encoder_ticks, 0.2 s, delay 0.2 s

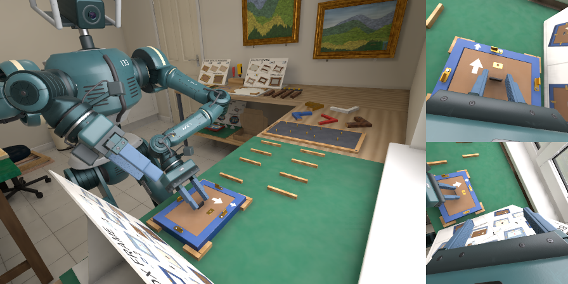R joints 95 61 -87 111 -93 58 -30, 522 -186 283, 47 41 -78, 88 -22 42, 110. L joints 66 15 -102 106 17 -87 -78, 459 0 59, 71 1 -71, 1 -100 0, 38. Torso joints 384. Base. Camera 853 -366 496, -60 68 -42, 78 62 -9
3129,2737,1054,3312,993,2703,1702,110,2795,2221,883,3255,2242,1054,1157,38,384,0,0,2048

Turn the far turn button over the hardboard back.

3129,2737,1054,3312,993,2703,1702,110,2849,2306,875,3320,2268,1183,1050,17,384,0,0,2048
